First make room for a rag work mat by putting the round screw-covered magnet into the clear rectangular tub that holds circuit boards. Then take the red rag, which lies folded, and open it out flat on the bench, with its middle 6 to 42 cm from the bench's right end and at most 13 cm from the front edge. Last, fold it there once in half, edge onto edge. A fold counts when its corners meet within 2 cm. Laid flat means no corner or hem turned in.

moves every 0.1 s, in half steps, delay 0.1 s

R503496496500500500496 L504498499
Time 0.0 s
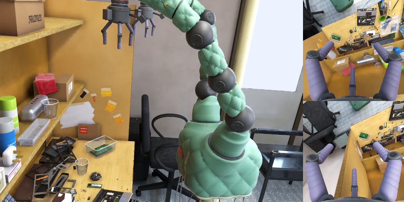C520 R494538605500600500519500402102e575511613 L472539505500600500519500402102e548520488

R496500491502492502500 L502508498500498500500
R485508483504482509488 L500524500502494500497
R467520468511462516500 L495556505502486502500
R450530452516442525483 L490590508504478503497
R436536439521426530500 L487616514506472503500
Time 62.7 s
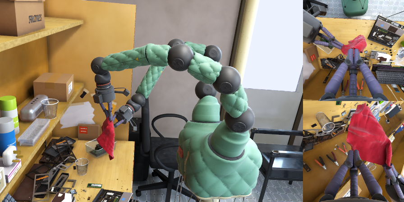C520 R459647539445542428576488436002e539550603 L464623523519598505553494416003e533542491

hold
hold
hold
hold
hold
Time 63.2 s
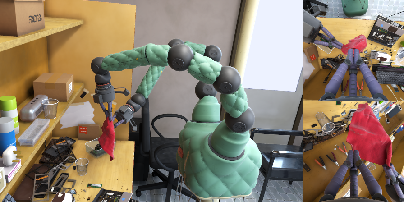C520 R459647539445542428576488436002e539550603 L464623523519598505553494416003e533542491

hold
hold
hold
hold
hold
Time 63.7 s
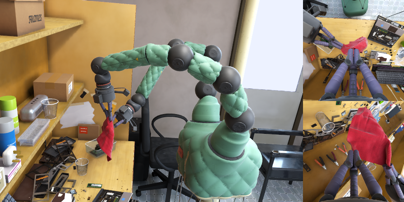C520 R459647539445542428576488436002e539550603 L464623523519598505553494416003e533542491

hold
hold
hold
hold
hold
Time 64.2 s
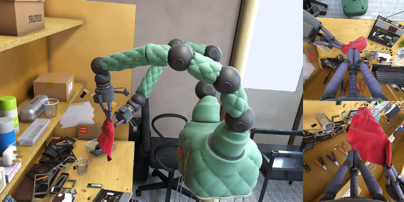C520 R459647539445542428576488436002e539550603 L464623523519598505553494416003e533542491

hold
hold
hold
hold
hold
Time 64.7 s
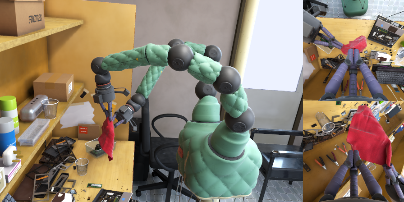C520 R459647539445542428576488436002e539550603 L464623523519598505553494416003e533542491

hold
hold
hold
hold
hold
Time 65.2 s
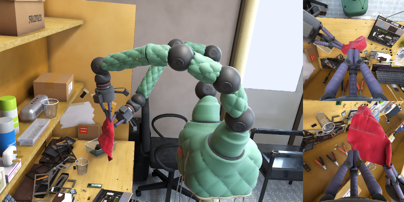C520 R459647539445542428576488436002e539550603 L464623523519598505553494416003e533542491

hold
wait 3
R499498504506494501500 L501500496502512502500
R497500508512488500500 L497506493503526507500
R492502513524476500500 L492516490504546511500
R489506518533466500500 L488526488505564517500
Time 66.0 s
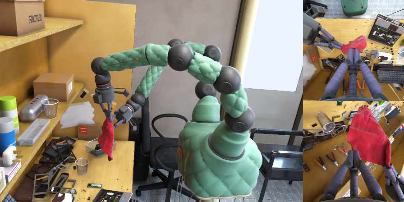C520 R459648540448545427578491438002e538549604 L463624522517598504546496412003e533542491

R484508521541460499500 L484532487507576520500
R483508525543458500500 L484536485506582521500
R481506527545456500500 L483536485506584523500
R483502525545456500500 L483538485506584523500
R483502525545456500500 L482540487508586524500
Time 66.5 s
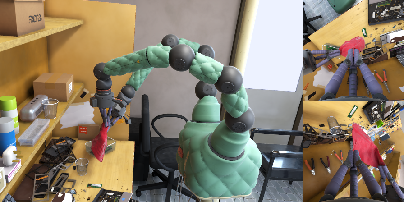C520 R455649545469565431593505462002e528543605 L459631520505600502494503400003e535542489

R483500523545456500500 L480542488508586522500
R484498521545456500500 L480544488508586522500
R486498520545456500500 L479548490506584521500
R486496520544456502500 L481548490508584524500
R487496518544456502500 L481546492508584524500
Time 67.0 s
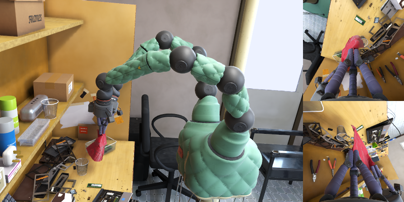C520 R452650549486582445599511492002e522541603 L455640518494599508443503418003e535543486

R485496516545456500500 L481546494508584524500
R485496514543458500500 L480544496506582521500
R488496512536464501500 L484538497505570519500
R492496509528474501500 L486526497503552515500
R497496506516484501500 L494512499502530509500
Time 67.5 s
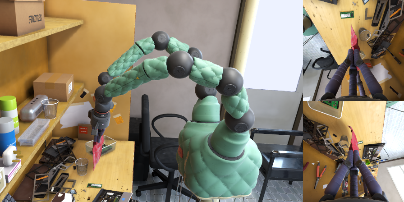C520 R448650552500596471596508527002e516541595 L450651517486597520406493466003e532548482

L500504500501514504500
hold
hold
hold
hold
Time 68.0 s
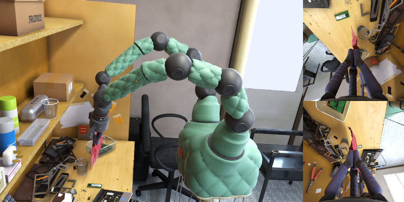C520 R448649553501597476594507532002e516542594 L450652517485597522404491475003e531548482

hold
hold
hold
hold
hold
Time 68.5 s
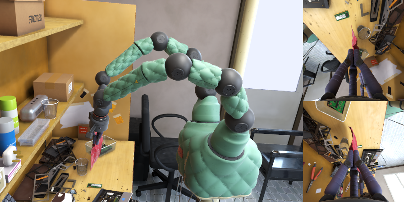C520 R448649553501597476595507532002e516542594 L450652517485597522404491475003e531548482

hold
hold
hold
hold
hold
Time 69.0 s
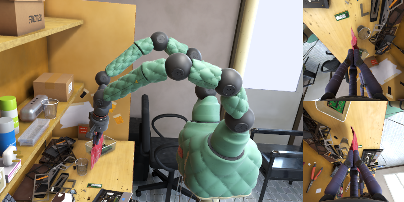C520 R448649553501597476595507532002e516542594 L450652517485597522404491475003e531548482

hold
hold
R502514498 L500514500
R502532498 L502532500
R512560500 L512560500
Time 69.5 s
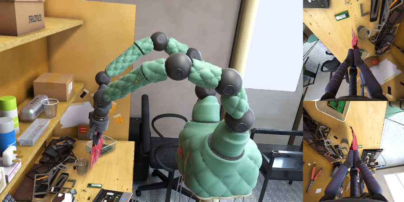C520 R448650553501597476595507532002e516542594 L450652517485597522404491475003e531548482

R524576500501500504500 L524576500501500504500
R549580501501500506500 L545582500501502506500
R567576500501500508500 L561576501501500508500
R575570502500500510500 L571568503501500508500
R575572504500500510500 L571570503500500510500
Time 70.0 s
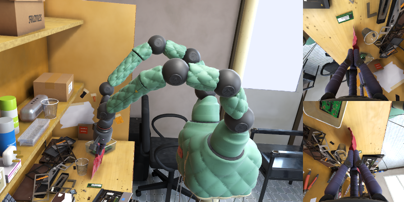C520 R455666553498597476594510532002e515546595 L456669517483596522404488475003e531554481

R571578503500500512500 L565572502500500512500
R562582503499500514500 L557576500499500516500
R558584503499500518500 L553576502499500518500
R557582502499500518500 L552574504499500518500
R561576499499500518500 L554570504499500516500
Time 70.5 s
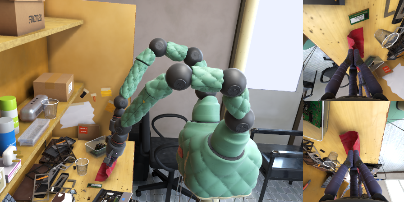C520 R468683554489596476593519532002e516553596 L468684517473594521406479475003e535560480

R563568499499500514500 L558562505499500514500
R563554499500500510500 L560550503500500510500
R563542501 L563540501
R558532503499500504500 L557532500499500504500
R551524501500500502514 L549524501500500502513
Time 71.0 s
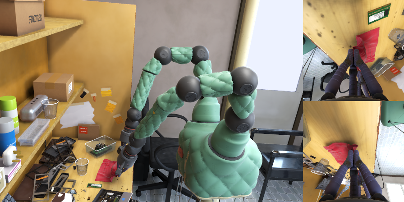C520 R479695554481595475591526532002e524561596 L478695518466592521407472475003e545569481

R535514500 L534514502
hold
hold
hold
hold
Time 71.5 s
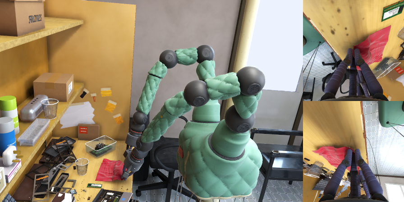C520 R485699554480595475591527532016e530564596 L485699518465591521408471475011e551572482

hold
hold
R504496501500500500505 L504496499
R511492508498506500500 L514496492e498490491
R516488513496514499510 L525494488500498500506
R513480508490536500500 L533490484504488499500
